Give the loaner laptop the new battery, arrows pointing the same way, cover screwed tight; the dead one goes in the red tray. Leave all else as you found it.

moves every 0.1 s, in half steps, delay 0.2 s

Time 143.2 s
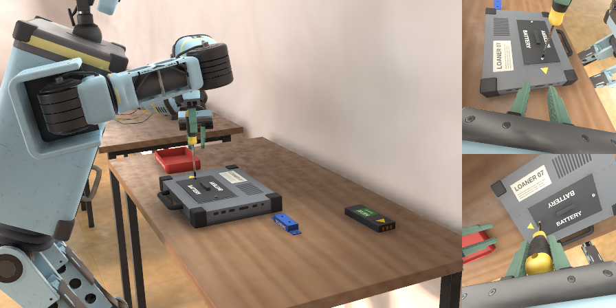C516 R468594652504600501502501400033e485539577 L466615684503565424400501496030e388585739

R500512500499526502500
R500512500
R500506500500500500500
hold
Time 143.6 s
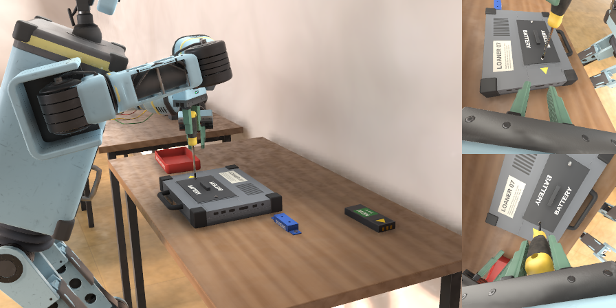C516 R468596652504600499451501413033e484538578 L466615684503565424400501496030e388585739

hold
R500506500500450500500
R502506501500400500500
R500506500503382499500
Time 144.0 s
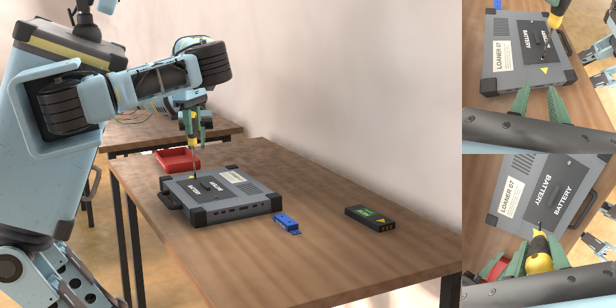C516 R468596652504600499451501413033e484538578 L466615684503565424400501496030e388585739

R500506500503380499500
R499504502501380498500
R499504502501380498500
R500504500501382498500
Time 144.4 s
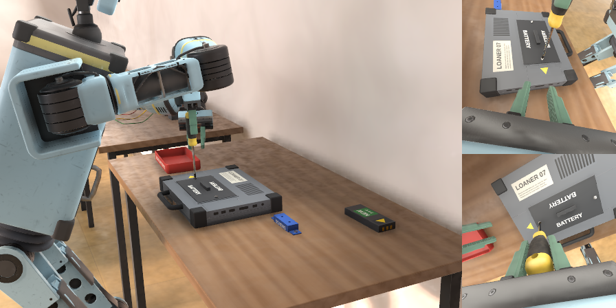C516 R468596652504600502527501404033e485540577 L466615684503565424400501496030e388585739

R500504500500384500500
R500504500500386500500
R498504499503386499500
R498504499503386499500
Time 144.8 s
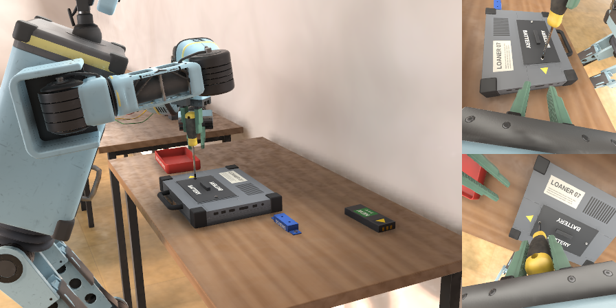C516 R468596653502600503591500459033e486543577 L466615684503565424400501496030e388585739

R500504500501384498500
R500504500501384498500
R501504498503386499500
R501504498503386499500
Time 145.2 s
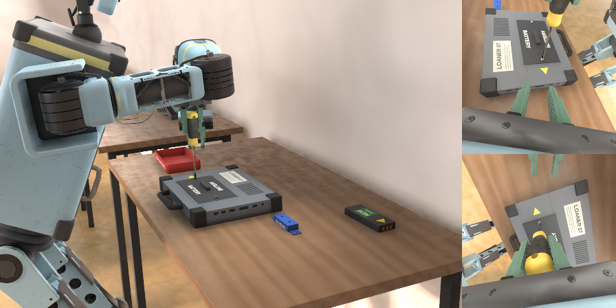C516 R467596653499600502586500550033e486545577 L466615684503565424400501496030e388585739

R501504498501386498500
R501504498501384498500
R501504498501382498500
R503504499503380499500
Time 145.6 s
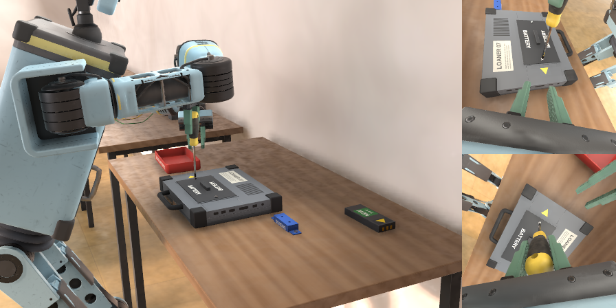C516 R467596652497600500521501598033e486547578 L466615684503565424400501496030e388585739

R503504499503380499500
R503504499501380498500
R503504499501380498500
R503500499501406498500
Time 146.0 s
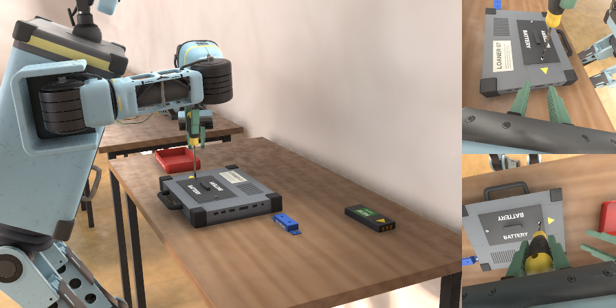C516 R467596652498600498447501585033e485548578 L466615684503565424400501496030e388585739

R503492499501454498500
R500490500500514500500
R500492500500570500500
R499498502499604502500
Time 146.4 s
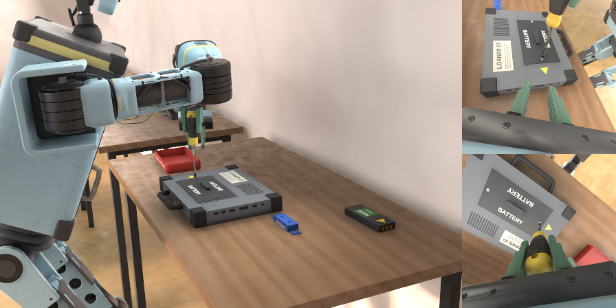C516 R467595652500600496407501536033e485547579 L466615684503565424400501496030e388585739

R499500502499616502500
R499500502497618501500
R499498502497618501500
R499500502500616500500
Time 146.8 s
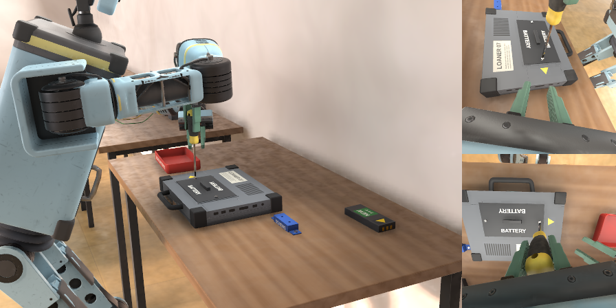C516 R467594652498600498450501587033e485547578 L466615684503565424400501496030e388585739

R499500502500614500500
R500500500499612502500e502486494
R500500500499612502500
R502498501497612501500
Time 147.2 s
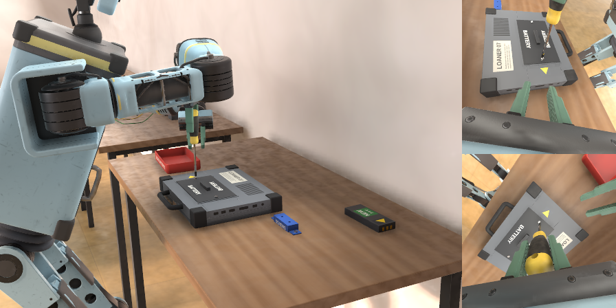C516 R467594653498600501534500594033e486546577 L466615684503565424400501496030e388585739

R502500501497612501500
R501500503500612500500
R502500501500614500500
R500498500499614502500
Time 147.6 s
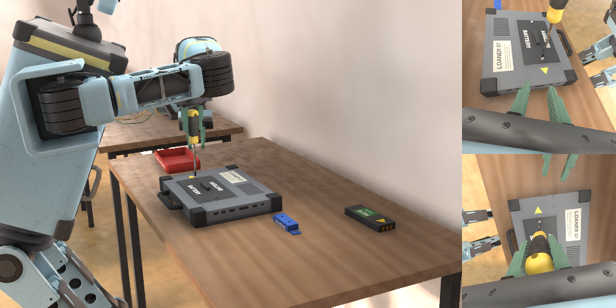C516 R467594653499600502593500537033e486543576 L466615684503565424400501496030e388585739

R501500498497614501500
R503500499497616501500
R503500499497618501500
R501500498499618502500
